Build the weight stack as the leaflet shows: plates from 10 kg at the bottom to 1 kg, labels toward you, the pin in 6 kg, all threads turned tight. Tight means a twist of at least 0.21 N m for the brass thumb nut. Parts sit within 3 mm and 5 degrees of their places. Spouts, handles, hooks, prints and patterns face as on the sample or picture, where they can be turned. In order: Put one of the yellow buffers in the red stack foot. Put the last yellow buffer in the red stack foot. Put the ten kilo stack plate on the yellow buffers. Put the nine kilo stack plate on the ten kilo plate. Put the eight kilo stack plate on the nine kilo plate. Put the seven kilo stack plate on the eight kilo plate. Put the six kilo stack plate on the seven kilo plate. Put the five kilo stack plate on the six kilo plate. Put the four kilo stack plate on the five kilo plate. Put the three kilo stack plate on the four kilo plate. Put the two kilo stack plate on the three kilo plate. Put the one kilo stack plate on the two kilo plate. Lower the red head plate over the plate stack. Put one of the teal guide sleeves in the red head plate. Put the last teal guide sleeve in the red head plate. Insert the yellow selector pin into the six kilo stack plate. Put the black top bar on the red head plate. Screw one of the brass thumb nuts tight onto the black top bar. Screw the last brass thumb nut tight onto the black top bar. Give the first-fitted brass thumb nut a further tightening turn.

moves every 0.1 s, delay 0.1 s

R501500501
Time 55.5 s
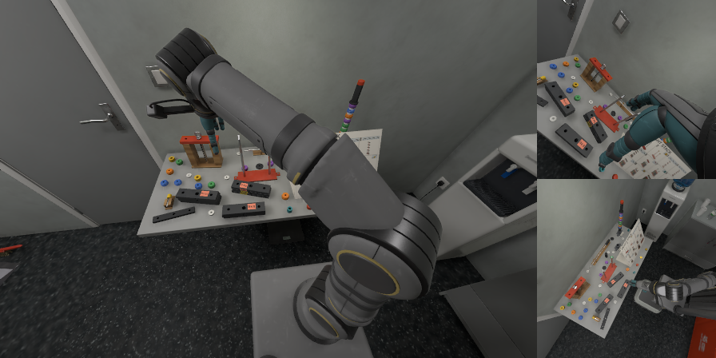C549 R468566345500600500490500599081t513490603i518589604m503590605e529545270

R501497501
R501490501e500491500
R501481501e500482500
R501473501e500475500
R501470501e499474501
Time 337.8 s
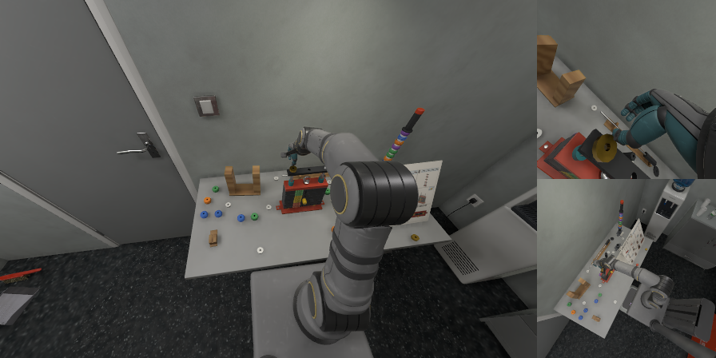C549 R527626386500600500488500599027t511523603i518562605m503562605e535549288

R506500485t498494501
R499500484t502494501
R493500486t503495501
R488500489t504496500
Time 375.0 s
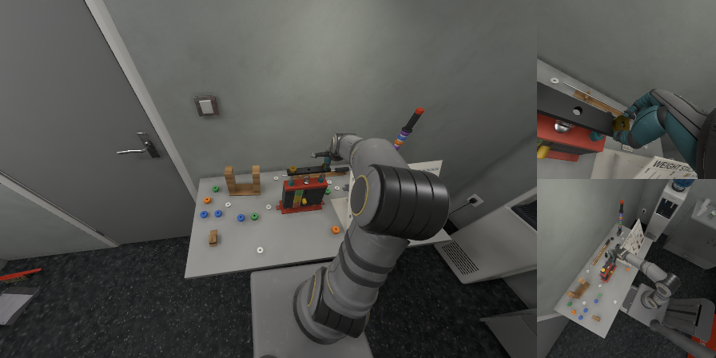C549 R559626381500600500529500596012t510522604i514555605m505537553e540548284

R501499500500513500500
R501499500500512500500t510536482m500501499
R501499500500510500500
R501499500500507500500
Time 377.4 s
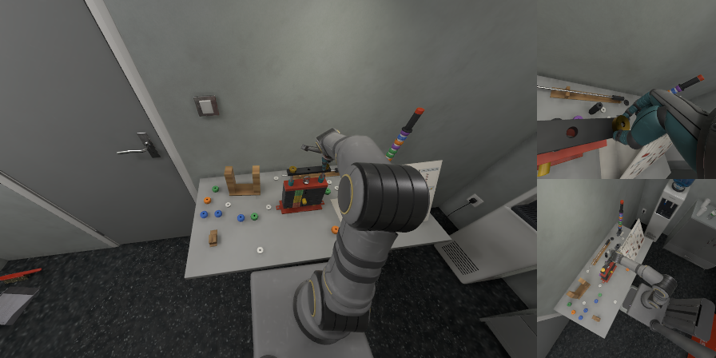C549 R559626381500600501561499579012t512522604i513555605m505538553e536549287

hold
R500499500500502500500
R500499500500505500500
R500499500500509500500
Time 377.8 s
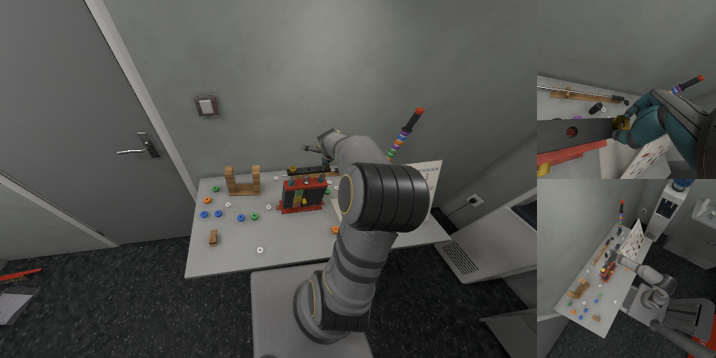C549 R559626381500600501562499578012t513522604i513555605m505538552e536549287

R500499500500508500500
hold
hold
hold
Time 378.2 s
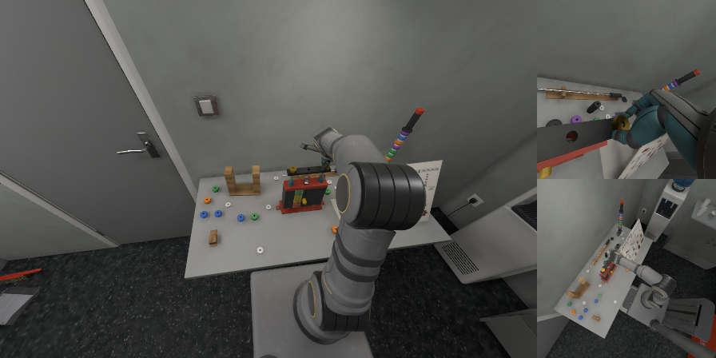C549 R559626381500600501567499574013t513522604i513556605m505538552e536549287

Rt506520494i503481494
R500498500t500501500i500499500
Rt500499500i500501500
R500496500500500500500t501499500i500501500
R499488500500496500500t501498499i500501499
R496480499500491500500t501498499i500501499
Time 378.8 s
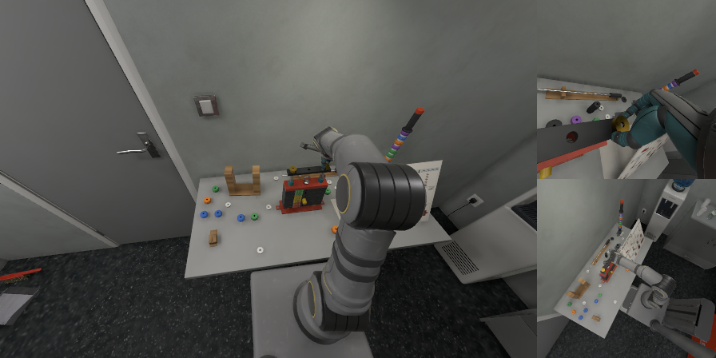C549 R559625381500600501567499575016t512519604i513558606m505538552e536549287

R490478497500481500500t500492500i500508500m500499504
R484480496499471500500t500494500i500507500m500498506
R476482495499465500500t500496501i500504500m500498506
R470483493500463501500t500500501m500500505
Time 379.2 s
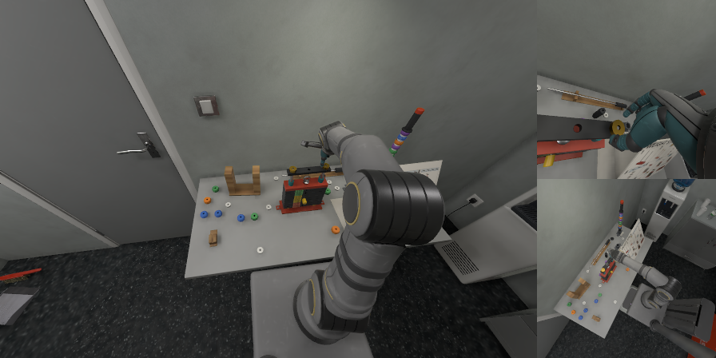C549 R553617380500600500540500592025t512513604i513565605m505536558e536547280

R459485491500465501500m500501504
R452488491500466500500t500501500
R453497493500466500500m500500502
R461506496500464500500
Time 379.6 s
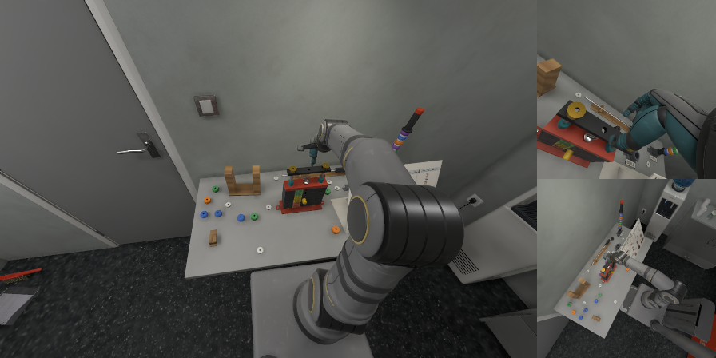C549 R537613377500600500498500600024t512514605i513565605m505537562e536546275

R471513499500463500500
R478516502500462500500
R482518503500463501500
R485520503500466501500
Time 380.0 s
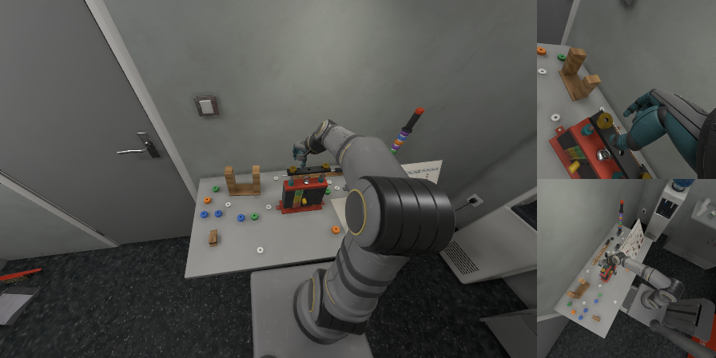C549 R529617376501600500458500591024t512514605i513565605m505536562e536546279

R490521502500476500500
R495521501500487500500
R498515500
hold
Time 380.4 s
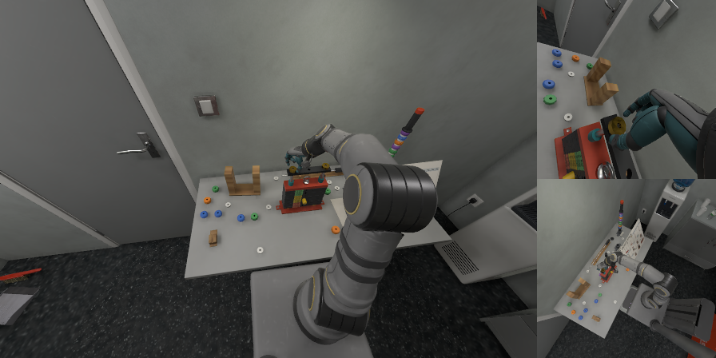C549 R525625377500600500435500576024t512514605i513565605m505536562e539549287

hold
hold
R502500500t500503500i500498500
Rt500505500i500495500
R502500499500501500500t500505500
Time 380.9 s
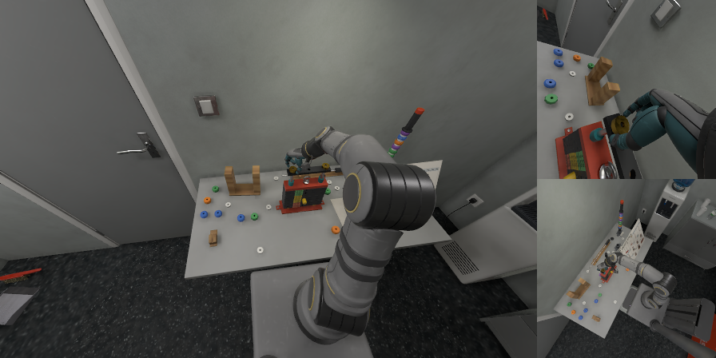C549 R525626377500600500435500576022t513515605i513564605m505536562e539549287

Rt500505500i500495500
Rt500504500i500495500
R500500501500502500500t500504500i500495500
R500500501500507500500t500500499i500499500
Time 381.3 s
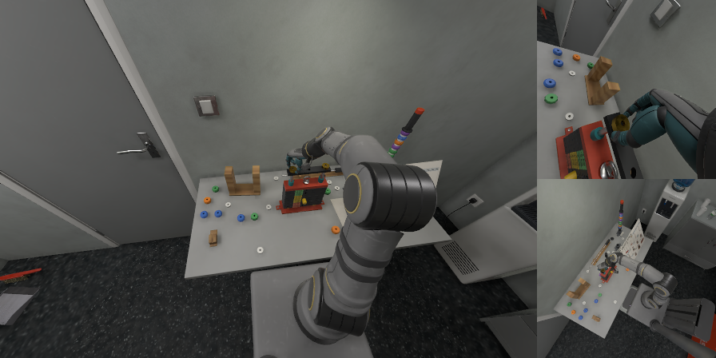C549 R525626377500600500436500577015t513520605i513559605m505536562e539549287

R500500501500513500500t501514496i502486496m500500499
R500500500500517500500t503528489i504474489m500500497
R500499500500519500500t505537483i506466482
R500499500500519500500m500500497
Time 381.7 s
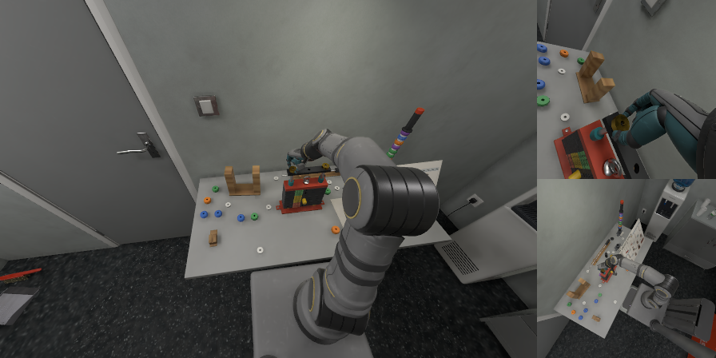C549 R525626377500600500452500588011t511523604i516556605m505537560e537548284

R500499500500519500500m500500497
R501499500500519500500t508535483i504467483
R501499500500519500500m500500497
R501499500500519500500
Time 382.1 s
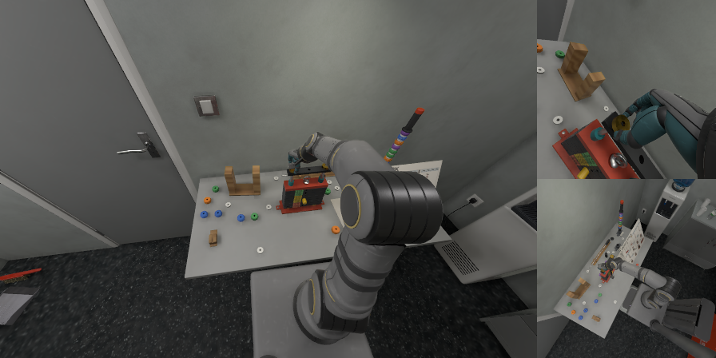C549 R525626377500600500474500596011t510523604i514556605m505537557e535547281

R500499501500519500500
R501499501500517500500t509534483m500500498
R501499501501515500500
R501499501501514500500
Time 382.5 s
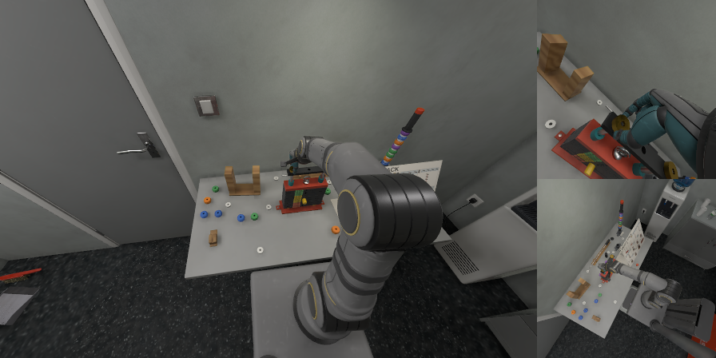C549 R525626377500600500495500600011t511523604i514556605m505537554e534547280

R500499501500513500500t508535483m500501499
R500499501500513500500
R500499501500513500500
R500499501500513500500
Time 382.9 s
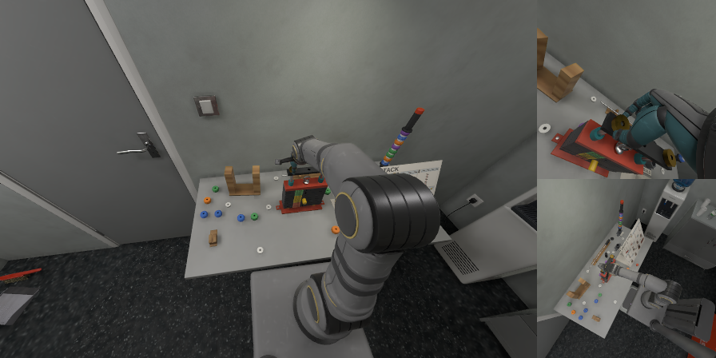C549 R525626377500600500511500599012t511523604i514556605m505538553e533547280

R500499501500513500500
R501499501500513500500
R501499501500513500500
R500499501500513500500
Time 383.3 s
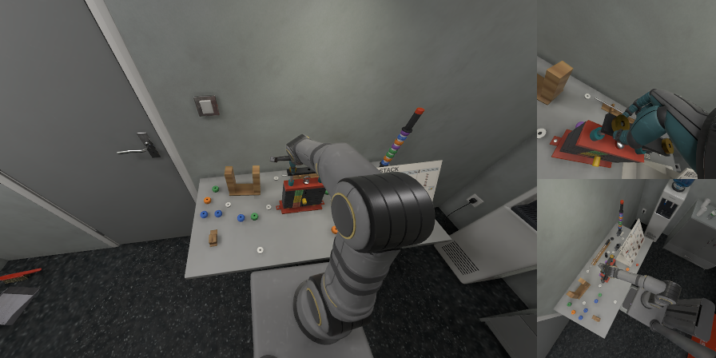C549 R525626377500600500526500596012t511523604i514556605m505538553e532547280

R500499501500513500500
R500499501500513500500t510535482i505468483m500500499
R501499501500513500500
R501499501500513500500
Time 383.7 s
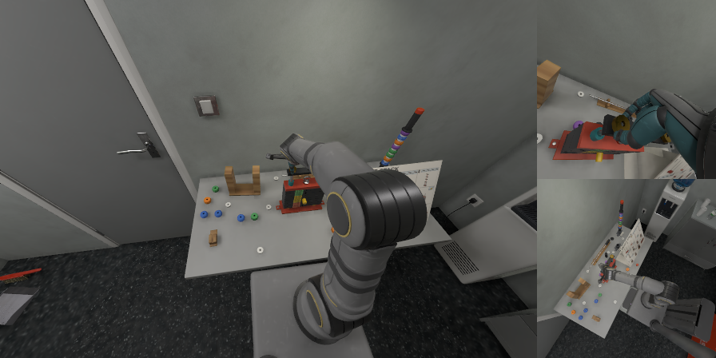C549 R525626377500600500540500592012t510523604i514556605m505538553e531547281

R501499501500513500500
R501499501500511500500
R501499501500508500500
R501499501500505500500
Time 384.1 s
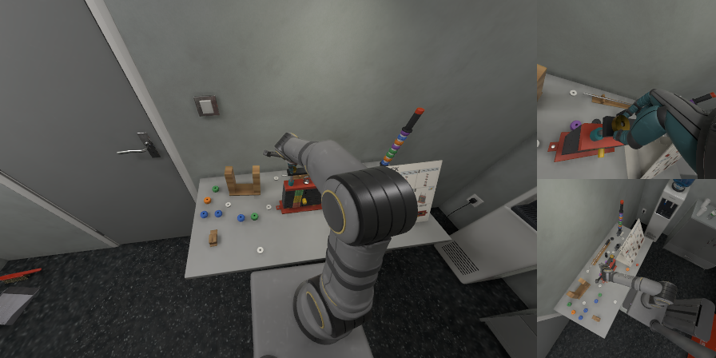C549 R525626377500600500552500585012t510523604i513556605m505538552e530548283

R501499500500504500500t512536482i506469484
R501499500500505500500
R501499501500505500500
R500499501500505500500
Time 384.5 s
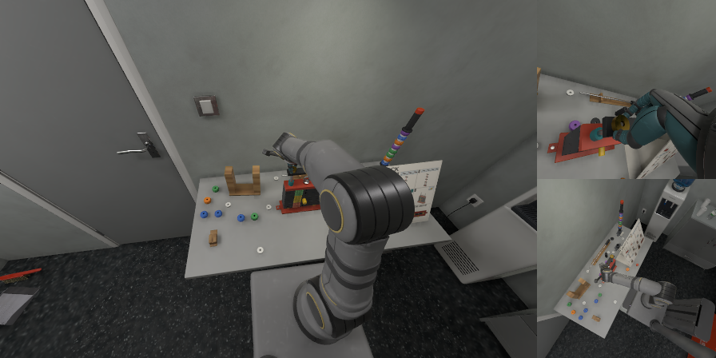C549 R525626377500600500557500582012t511522604i513556605m505538552e529548284

R500499501500505500500
R500499501500505500500
R501499501500505500500
R501499501500505500500
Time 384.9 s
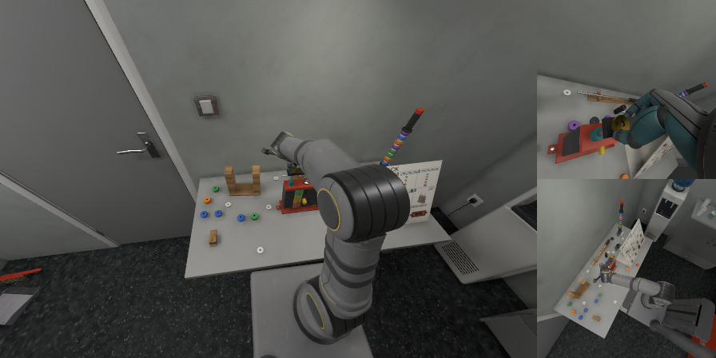C549 R525626377500600500561500579012t511522604i513556605m505538552e529548284

R501499501500505500500
R501499501500505500500
R501499501500505500500
R501499501500505500500
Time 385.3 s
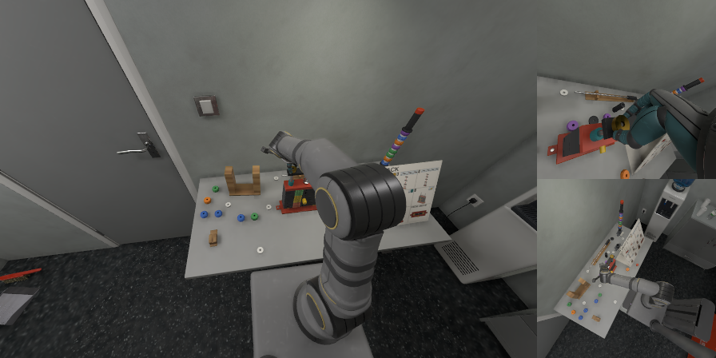C549 R525626377500600500566500575012t511522604i513556605m505538552e528548285

R501499501500505500500
R501499501499505500500
R501499501500505500500
R501499500500505500500
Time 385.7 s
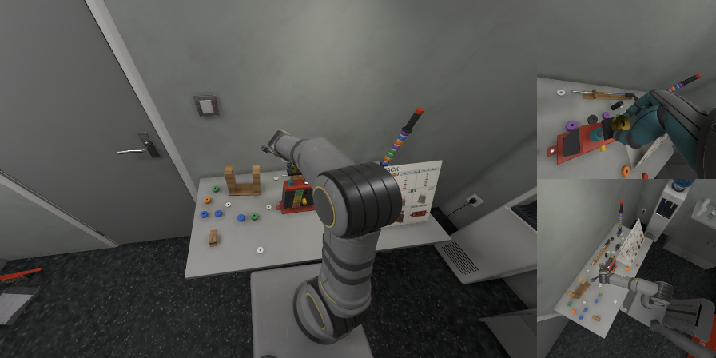C549 R525626377500600500569500572012t511522604i513556605m505538552e528549286

R501499500500505500500
R501500501500499500500t512536481i506469485
hold
hold
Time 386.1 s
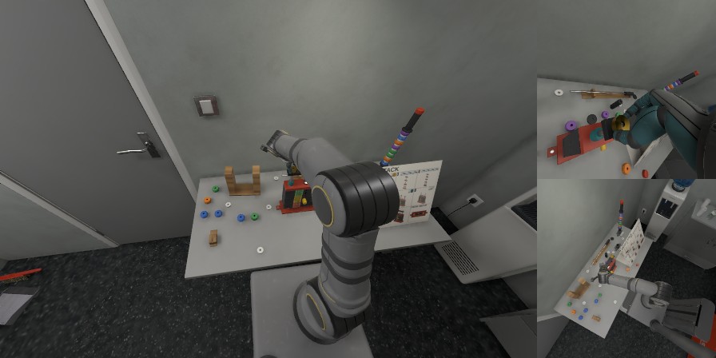C549 R525626377500600500570500571012t511522604i513556605m505538552e527549286

hold
hold
R501500501500505500500
R501500501500509500500
hold
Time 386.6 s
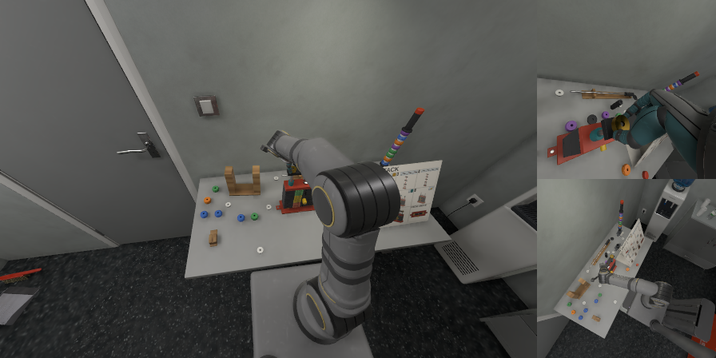C549 R525626377500600500572499569012t511522604i513556605m505538552e527549287

Rt513536482
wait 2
R501499501t508520493i502483494
Rt499500500i500499500
R501498501499500500500t500499500i500501500
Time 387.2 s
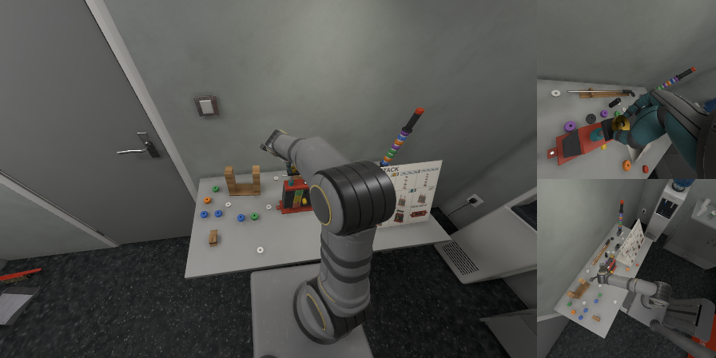C549 R525626377500600500574499567013t510521604i513556605m505538552e527549287

R501495500t501499500i500502500
R501486497500500500500t502499500i500502500
R501476491t501499500i500502500
R502465479t501492500i500508500m500499504
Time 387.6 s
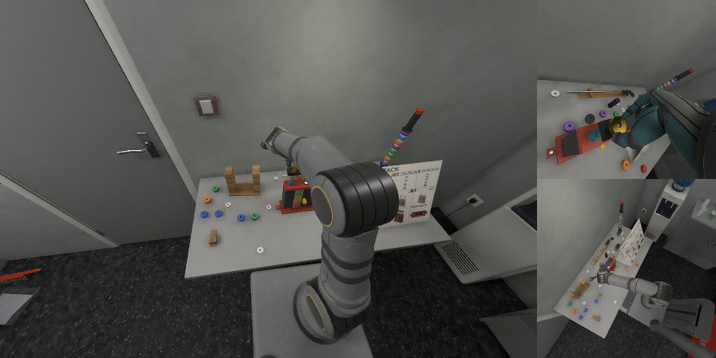C549 R526623376500600500574500567016t511519604i513559605m505538552e527549286

R504459467t501494500i500506500m500500505
R504461464i500503500m500500506
R504468469t501499500m500500505
R502481481t501500500m500500504
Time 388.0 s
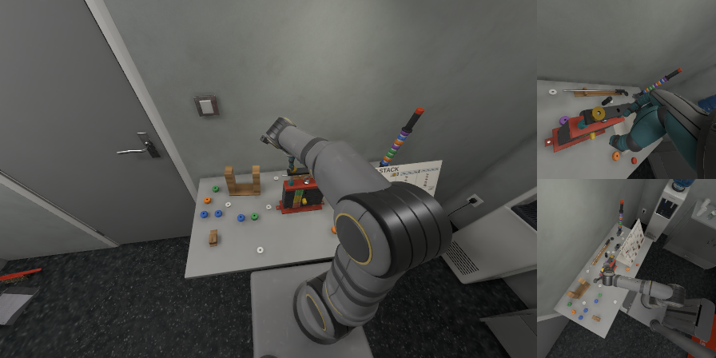C549 R526609365500600501574499567025t512514604i513564605m505537558e532546274

Rm500500503
hold
hold
R501500501m500500501
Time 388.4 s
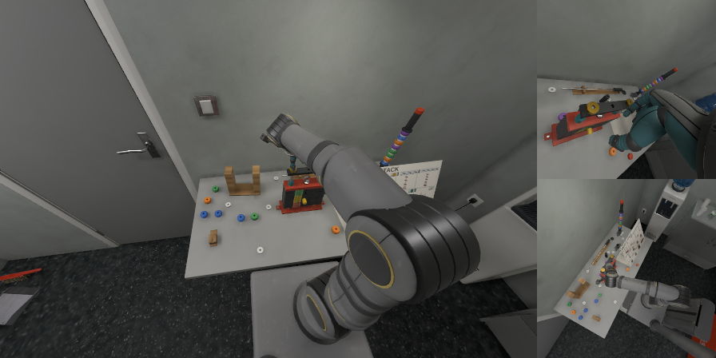C549 R526606362500600500574499567025t512514604i513564605m505537562e534545269

hold
hold
hold
hold
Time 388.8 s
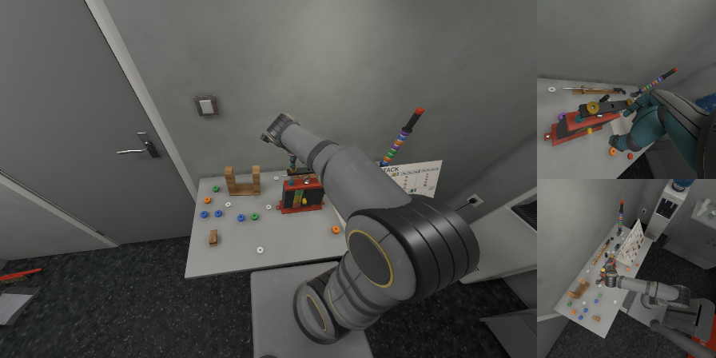C549 R527606362500600500574500567025t512514604i513564605m505537562e534545269

hold
hold
hold
hold
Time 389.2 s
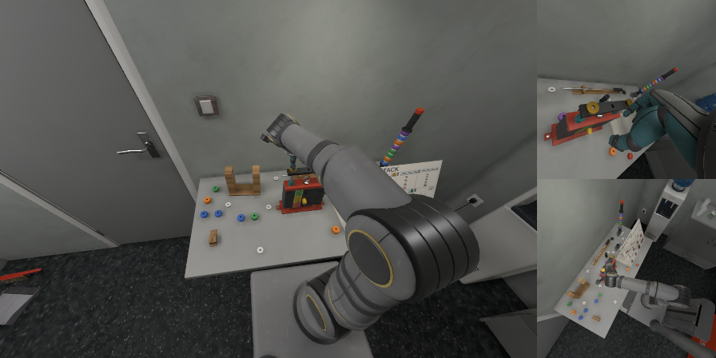C549 R527606362500600500574500567025t512514604i513564605m505537562e534545269

done
